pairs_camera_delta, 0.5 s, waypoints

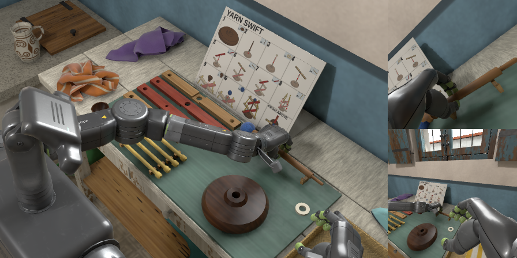R 227 204 905, -39 6 92, 59 -75 29, 50, tips 15 14 124, 21 79 126, 4 79 125, -12 80 122, -28 82 109. L 261 70 1390, 28 46 84, -69 71 -16, 13, tips 15 -33 124, 25 -61 125, 6 -61 125, -9 -41 58, -21 -40 52. Base. Camera 1119, 0 -69 -72

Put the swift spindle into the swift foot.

R: position x=+0 y=+0 z=+0 grip=+1 thumb thumb_x=+0 thumb_y=+0 thumb_z=+0 index index_x=+0 index_y=+0 index_z=+0 middle middle_x=+0 middle_y=+0 middle_z=+0 ring ring_x=+0 ring_y=+0 ring_z=+0 little little_x=+0 little_y=+1 little_z=+0 | L: position x=-26 y=-21 z=-60 rotation rx=-10.7 ry=+7.7 rz=-10.0 grip=-13 thumb thumb_x=+2 thumb_y=-23 thumb_z=-9 index index_x=-3 index_y=+13 index_z=-5 middle middle_x=-1 middle_y=+11 middle_z=-5 ring ring_x=-1 ring_y=-3 ring_z=-2 little little_x=+0 little_y=-2 little_z=-2 | base forward=+0 left=+0 turn_left=+0.0
